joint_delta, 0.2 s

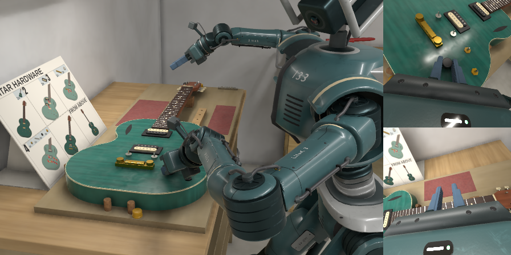R joints 90 109 -84 117 -110 44 28, 431 -540 209, 80 -16 -57, -20 -98 0, 23. L joints 79 48 -95 129 46 -42 -139, 418 23 86, 43 -63 -64, -83 -56 0, 22. Torso joints 382. Base. Camera 357 994 616, 1 -92 -39, -100 -1 1

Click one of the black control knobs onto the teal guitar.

R501500502500501502500500 L502498501502504492506478 B500500500
